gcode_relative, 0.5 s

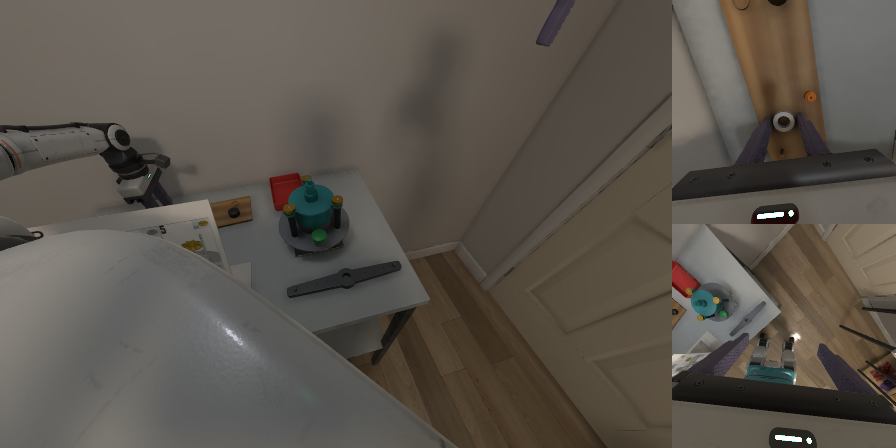R 439 -31 1335, 0 0 -100, 0 -100 0, 128. L 234 739 861, 0 0 -100, -66 -75 0, 48. Base. Head 35 48. Camera 135 45 1363, 55 38 -74, 57 -82 0

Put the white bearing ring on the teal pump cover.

T2 G91 G1 X1.6 Y-3.1 Z6.4 A0.0 B0.0 C0.0 S25.6
